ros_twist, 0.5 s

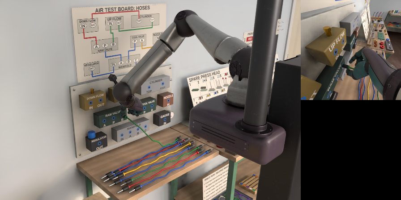R 620 40 1069, 59 0 -81, 1 -100 0, 11, tips 14 29 124, 15 66 126, 6 44 69, -10 41 60, -22 40 55. Base. Camera -405 790 1604, 71 -62 -35, -66 -75 0

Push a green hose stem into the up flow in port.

twist: {linear: {x: -0.027, y: -0.070, z: 0.006}, angular: {x: -0.06, y: 0.39, z: 0.55}}
gripper: {position: 0.010}
thumb: {thumb_x: 0.000, thumb_y: 0.000, thumb_z: 0.000}
index: {index_x: 0.000, index_y: 0.000, index_z: 0.000}
middle: {middle_x: 0.000, middle_y: 0.000, middle_z: 0.011}
ring: {ring_x: 0.000, ring_y: 0.001, ring_z: 0.008}
little: {little_x: -0.001, little_y: -0.002, little_z: 0.002}
cmd_vel: {linear: {x: -0.001, y: 0.000}, angular: {z: 0.000}}
